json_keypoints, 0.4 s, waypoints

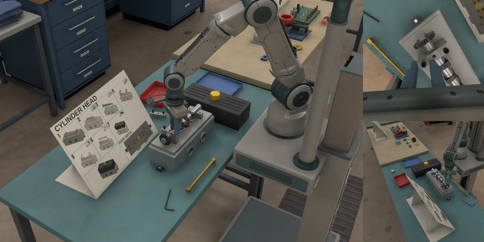R 385 286 159, 0 0 -100, 86 -52 0, 22. Camera -289 1296 1144, 43 -66 -61, -84 -54 0
{"arm": {"points": [385.8, 286.3, 279.4, 367.6, 296.5, 159.4, 403.3, 275.0, 159.5]}}

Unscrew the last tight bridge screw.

{"arm": {"points": [386.1, 285.2, 279.1, 376.7, 282.2, 159.1, 395.6, 288.9, 159.1]}}
